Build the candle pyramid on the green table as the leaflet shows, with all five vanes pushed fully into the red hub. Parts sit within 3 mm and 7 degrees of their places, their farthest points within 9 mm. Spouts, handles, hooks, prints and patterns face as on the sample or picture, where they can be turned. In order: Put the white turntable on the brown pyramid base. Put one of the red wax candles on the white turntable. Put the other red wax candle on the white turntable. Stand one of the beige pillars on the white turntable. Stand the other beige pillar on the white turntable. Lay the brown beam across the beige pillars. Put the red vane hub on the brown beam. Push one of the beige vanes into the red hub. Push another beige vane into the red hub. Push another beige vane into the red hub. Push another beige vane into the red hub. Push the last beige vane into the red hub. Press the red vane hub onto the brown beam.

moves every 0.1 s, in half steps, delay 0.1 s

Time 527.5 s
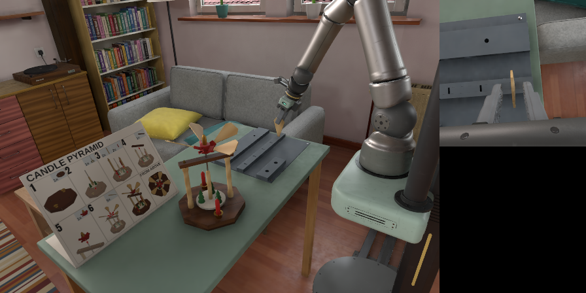C529 R553642550467592521561504579028e601514493

hold
R500502502
hold
R500500500500500500472
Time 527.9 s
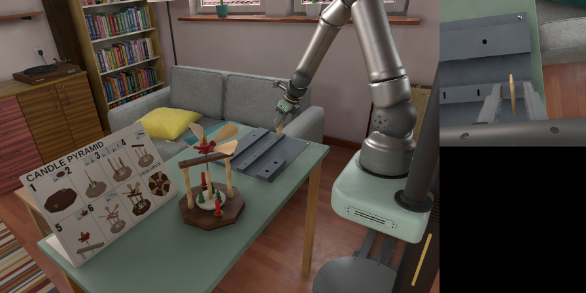C529 R552645550466592521561504579028e601516496

hold
hold
hold
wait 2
R500492500
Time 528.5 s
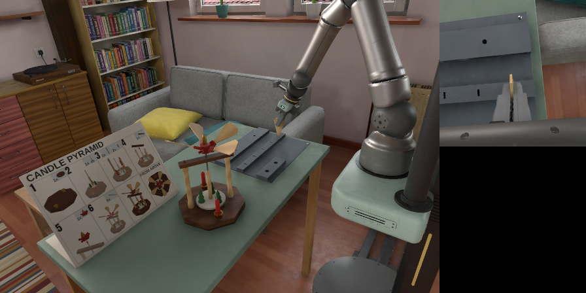C529 R552645550466592521561504579002e601516496

R500482500
R500466498
R496452494502498498500
R488444479504496494500
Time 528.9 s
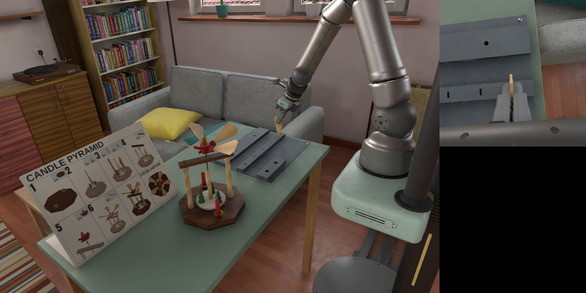C529 R553641550466592521561504579002e600514492

R477440462507494493500
R468440445511492491500
R463442435513490489500
R458442428513490487500
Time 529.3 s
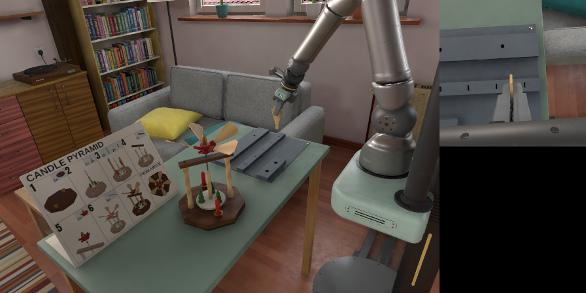C529 R548628542470592525558497582002e601509475

R456440426513490487500
R456438426515490487500
R458438428515490487500
R456438428515490487500
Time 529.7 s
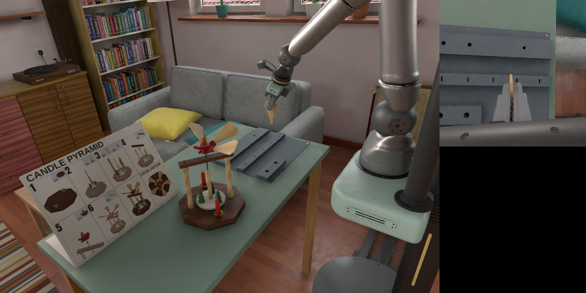C529 R539614526477592533550483585002e609506463

R456438428513490487500
R456438426513488487500
R458440426513488487500
R458440426515490487500
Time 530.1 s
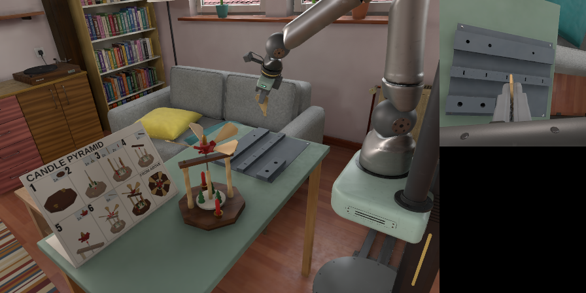C529 R529600510483590541541469586002e614505459

R456440428515490487500
R456440428513490487500
R456444426513488487500
R454452424515488487500
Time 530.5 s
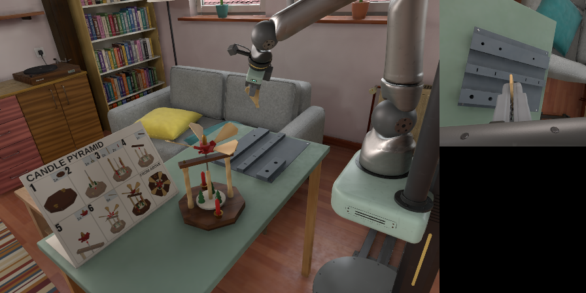C529 R519587494488586549530456584002e611505457

R452458422515490487500
R450470418513490487500
R451480416513490487500
R449488414515488487500
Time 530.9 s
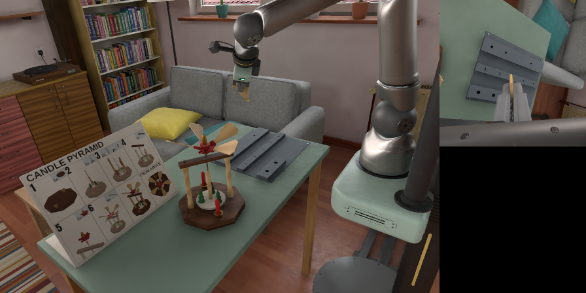C529 R509577477491581558518445581002e601507453

R447494411515488487500
R445498411515490487500
R445500411515490487500
R445498411513488489500
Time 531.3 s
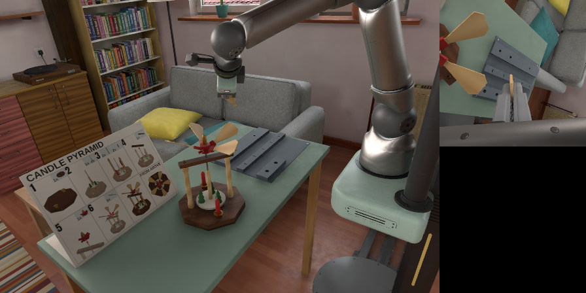C529 R497575457495575566506434575002e585512446

R447498411513488489500
R447498411515488487500
R445498409515488487500
R445498411515490487500
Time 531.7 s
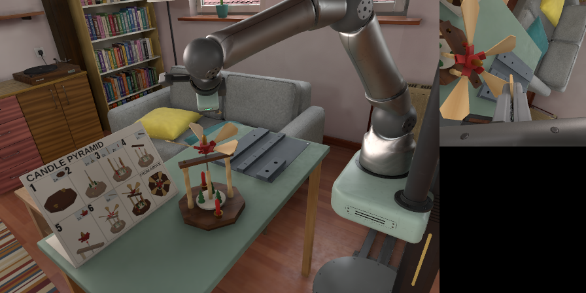C529 R485575437495568573493427568002e569523434

R445502413515490489500
R452516424515488489500
R461530441515488487500
R473554462515488487500
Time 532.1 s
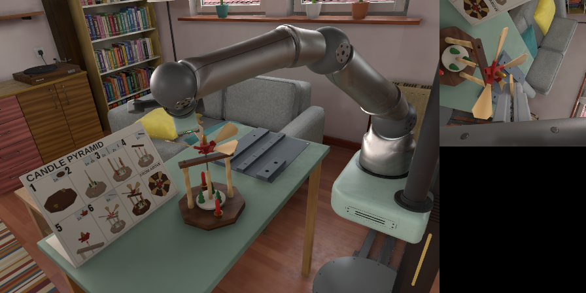C529 R474576419495561579480422559002e554543419

R484578479515488487500
R494584496513490489500
R499582508511492491500
R505560518506494494500
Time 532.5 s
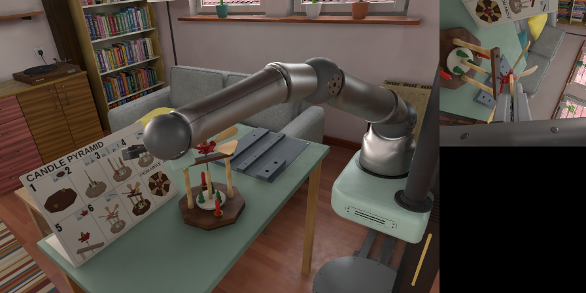C529 R470591413494552585468418548002e549554412

R508534525502496496500
R508516525
R507510517
hold
